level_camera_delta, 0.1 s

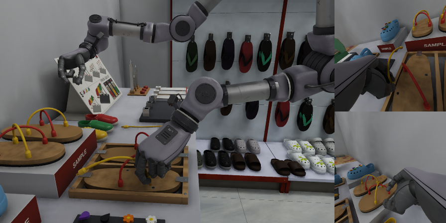R -321 175 792, 17 77 -62, -89 -15 -42, 11, tips 15 28 124, 22 64 125, 5 44 74, -11 40 66, -27 37 60. L -43 327 476, -18 98 12, 76 6 65, 2, tips 15 -39 123, 21 -58 125, 5 -56 125, -12 -43 56, -28 -40 51. Base. Camera 390, 0 34 94, 100 0 0

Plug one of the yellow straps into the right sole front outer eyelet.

R500500500500500500501t500499500i499500500m500500500r500500499l500500499 L508504505494500511498t503477490i499514495m500513493r500500500l500500500 B500500500
